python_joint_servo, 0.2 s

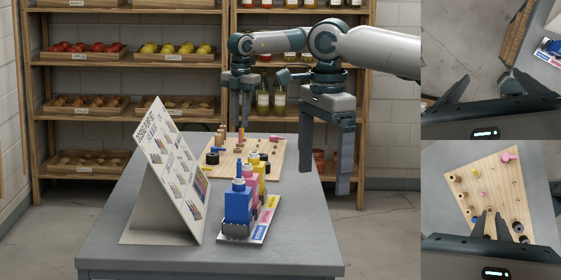R joints 85 92 -85 101 -90 90 -23, 428 -647 107, 0 1 -100, -54 84 1, 26. L joints 106 42 -93 82 -79 99 -139, 674 310 255, 0 0 -100, 0 -100 0, 128. Torso joints 709. Base. Camera 1323 1401 679, -35 -90 -27, -93 36 0
right.servo_j([1.486, 1.606, -1.481, 1.765, -1.562, 1.576, -0.406])
right.gripper.move(0.026)
left.servo_j([1.849, 0.733, -1.625, 1.431, -1.384, 1.729, -2.434])
left.gripper.move(0.128)
torso.move(0.709)
base.move(0.000, 0.000, 0.000)

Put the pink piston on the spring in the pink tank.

right.servo_j([1.456, 1.656, -1.486, 1.679, -1.566, 1.542, -0.542])
left.servo_j([1.849, 0.733, -1.626, 1.430, -1.384, 1.729, -2.435])
